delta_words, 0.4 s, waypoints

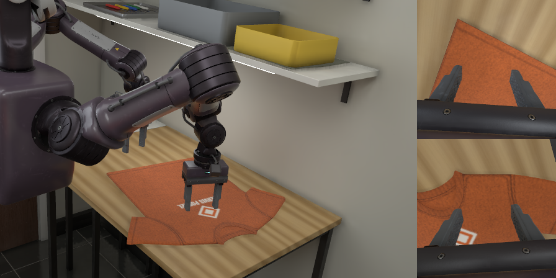R 45 620 1072, 0 100 0, -95 0 -31, 67. L -183 615 1402, -1 100 0, 57 0 82, 67. Base. Camera 722, 4 37 93, 99 -10 0

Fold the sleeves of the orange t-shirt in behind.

R left 2 down 36 near 9 ccw 13 close 4 L left 8 down 40 away 3 cw 17 close 4 B500500500
